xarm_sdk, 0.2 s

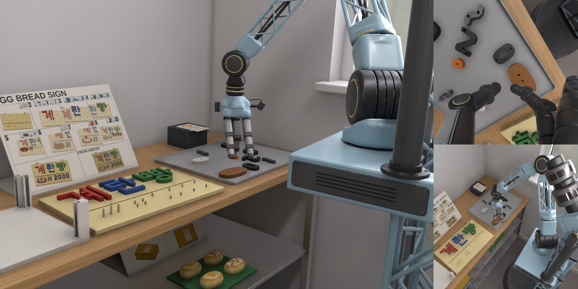R 566 -160 83, 0 -2 -100, -70 72 -1, 18, tips 0 -22 175, 30 121 161, 0 20 177, -30 121 160. Camera -266 1140 490, 55 -80 -25, -82 -58 3
arm.set_servo_cartesian([566.5, -159.6, 83.1, -179.4, -0.6, -135.7])
arm.set_gripper_position(102)
arm.move_thumb(0.0, -22.0, 175.2)
arm.move_index(30.3, 120.5, 160.7)
arm.move_middle(0.0, 19.6, 177.1)
arm.move_ring(-30.3, 121.0, 160.3)

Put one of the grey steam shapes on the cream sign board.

arm.set_servo_cartesian([538.2, -220.0, 83.7, -179.6, -0.7, -143.1])
arm.set_gripper_position(90)
arm.move_thumb(0.0, -20.7, 174.8)
arm.move_index(30.3, 122.9, 158.5)
arm.move_middle(0.0, 17.4, 176.8)
arm.move_ring(-30.3, 121.8, 159.5)
